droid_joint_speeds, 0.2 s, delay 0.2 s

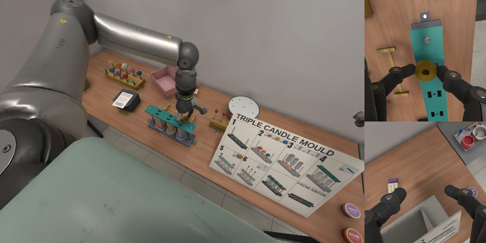R joints 123 52 -122 112 -78 -20 -94, 602 -378 1133, 48 -33 -81, -50 -87 6, 52, tips 0 -36 145, 23 103 129, 0 34 146, -23 103 129. L joints 99 43 -112 114 -72 0 146, 471 209 968, 0 -1 -100, -97 23 -1, 26, tips 0 24 145, 23 -87 141, 0 -20 147, -23 -90 139. Torso joints 817. Base. Head 29 56. Camera 118 34 1531, 49 27 -83, 48 -88 0

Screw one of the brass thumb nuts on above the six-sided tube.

[0.00, 0.00, 0.00, 0.00, 0.00, 0.00, 0.00, 0.58, 0.000, 0.000, 0.000, 0.000, 0.000, 0.000, 0.000, 0.000, 0.000, 0.000, 0.000, 0.000, -0.01, -0.05, 0.03, 0.01, -0.01, 0.00, 0.07, 0.91, 0.000, 0.000, 0.000, 0.000, 0.000, 0.000, 0.000, 0.000, 0.000, 0.000, -0.003, -0.005, 0.000, 0.000, 0.000, 0.00, 0.00, 0.00]
